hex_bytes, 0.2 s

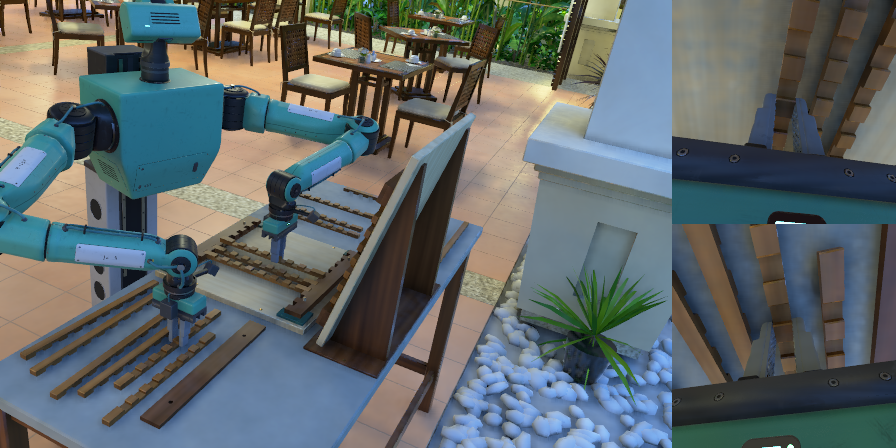R -244 848 1118, 0 100 0, 90 0 -44, 18. L -59 812 1476, 0 100 0, -44 0 -90, 17. Base. Camera 863, 5 43 90, 99 -13 0

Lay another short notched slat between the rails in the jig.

800800800800800800F678057FD818800800800EB6800800800
